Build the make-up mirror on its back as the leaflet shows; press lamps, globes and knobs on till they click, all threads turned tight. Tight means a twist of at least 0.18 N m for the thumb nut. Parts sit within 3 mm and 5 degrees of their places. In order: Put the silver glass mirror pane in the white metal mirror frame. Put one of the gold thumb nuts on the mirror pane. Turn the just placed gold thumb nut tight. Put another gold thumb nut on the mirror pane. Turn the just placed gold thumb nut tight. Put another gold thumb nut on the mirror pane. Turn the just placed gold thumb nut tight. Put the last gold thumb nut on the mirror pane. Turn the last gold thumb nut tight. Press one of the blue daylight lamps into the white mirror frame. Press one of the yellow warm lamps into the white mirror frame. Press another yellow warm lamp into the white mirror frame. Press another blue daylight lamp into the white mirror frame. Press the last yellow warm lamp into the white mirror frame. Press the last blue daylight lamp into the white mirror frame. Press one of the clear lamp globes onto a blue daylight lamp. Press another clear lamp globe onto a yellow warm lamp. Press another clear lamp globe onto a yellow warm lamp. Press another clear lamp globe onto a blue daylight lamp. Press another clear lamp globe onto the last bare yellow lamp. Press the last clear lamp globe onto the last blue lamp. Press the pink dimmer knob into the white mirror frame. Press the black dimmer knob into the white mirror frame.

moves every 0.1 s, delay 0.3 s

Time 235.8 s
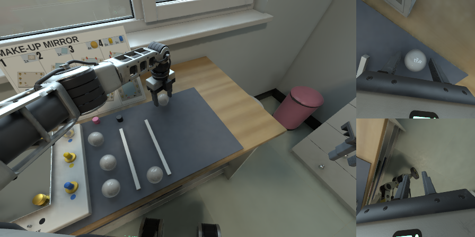C552 R602592288500600500593500463030e631530222 L484622370499600500569501573068e451553307 E505552

L500500500500500500490
L500500500500500500490
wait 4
L499488499500499500500
L498474497500497500500
L495464490500495500500
L491462481500494500500
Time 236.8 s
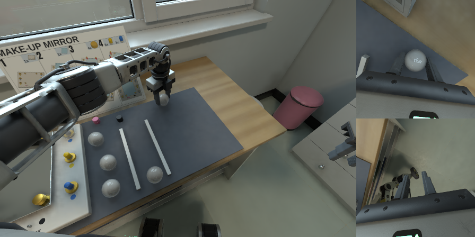C552 R602592288500600500593500463030e631530222 L484622369499600500569501573049e450552307 E505552

L485465473500493500500
L482472466499493500500
L479483460498493500500
L478493457499493500500
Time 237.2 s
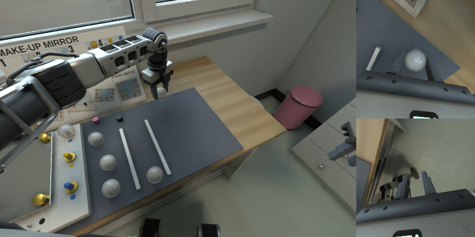C552 R602592288500600500593500463030e631530222 L482609365499600501564500577049e438549308 E505552

L477501457499493500500e460510480
L478505458499493500500
L482509465499494500500
L487510474499495500500
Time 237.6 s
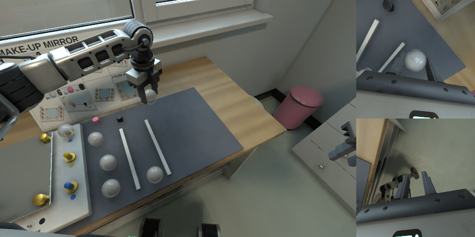C552 R602592288500600500593500463030e631530222 L473600349499600501555500583049e418550303 E505552

L493508486
hold
hold
hold
